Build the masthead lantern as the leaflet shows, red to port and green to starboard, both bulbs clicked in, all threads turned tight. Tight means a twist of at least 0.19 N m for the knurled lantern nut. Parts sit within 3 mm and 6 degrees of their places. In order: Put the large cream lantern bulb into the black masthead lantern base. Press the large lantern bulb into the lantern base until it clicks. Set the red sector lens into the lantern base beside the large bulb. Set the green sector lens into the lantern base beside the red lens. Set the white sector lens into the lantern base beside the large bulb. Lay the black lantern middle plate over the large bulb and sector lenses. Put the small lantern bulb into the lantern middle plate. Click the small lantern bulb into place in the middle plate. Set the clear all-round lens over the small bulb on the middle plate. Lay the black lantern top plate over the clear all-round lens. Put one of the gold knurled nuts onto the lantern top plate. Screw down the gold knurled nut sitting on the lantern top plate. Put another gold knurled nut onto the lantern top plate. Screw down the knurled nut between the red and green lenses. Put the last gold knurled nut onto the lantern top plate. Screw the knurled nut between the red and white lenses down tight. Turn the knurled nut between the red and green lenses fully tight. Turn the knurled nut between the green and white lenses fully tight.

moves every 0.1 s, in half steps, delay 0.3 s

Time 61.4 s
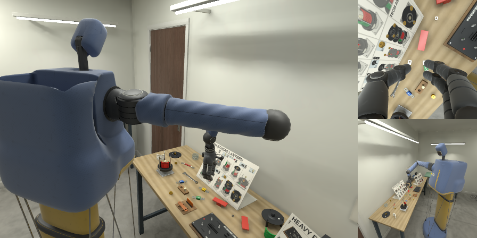C519 R560686522513599507445513417030t500473677i515526678m485525678e585565419

R578520414505520493500
R580520414504520499500e436526396
R580520414501518504500e441528411
R578520414501518508500e445522425
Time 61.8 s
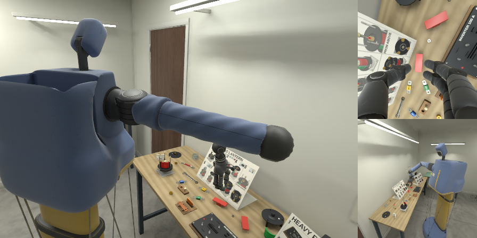C519 R577691505522597508436521426030t500473677i515526678m485525678e574570395

R578520414500518508500e456512441
R577522412498516511500e468506461
R574520417495514515500e487502484
R571520422492512522500e505496505
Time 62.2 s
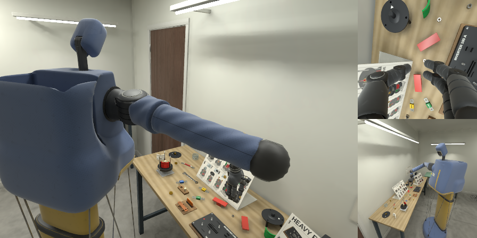C519 R594696487519598507425519436030t500473677i515526678m485525678e563574379

R564518431492510522500e516496519
R558514438493510520500e519492523
R545510449494508513500e521484525
R535508459493504507500e521480525
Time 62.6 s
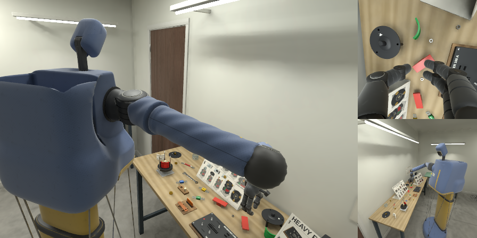C519 R609701469506600502418506443030t500473677i515526678m485525678e561574377

R523506471495502505500
R516502479496502503500
R508500488
hold
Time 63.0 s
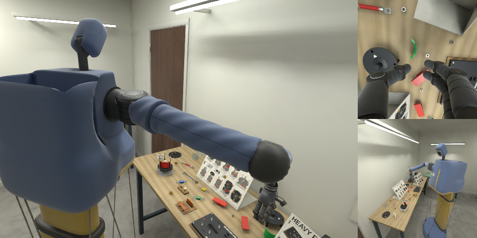C519 R619704459497600498415496447030t500473677i515526678m485525678e564571381

hold
hold
hold
hold
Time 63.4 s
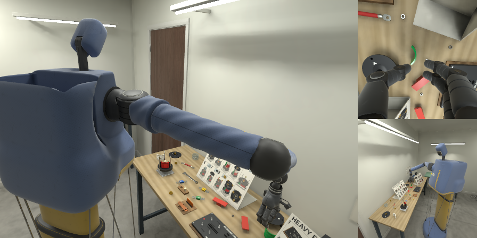C519 R621704457496600497415495448030t500473677i515526678m485525678e565571381

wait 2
R503506495t500503499i500499499m500498499
R510516490t500506498i500496499m500495499
R515532485t500503499i500499500m500498499
R515544485t500504499i500497500m500496499e517508525
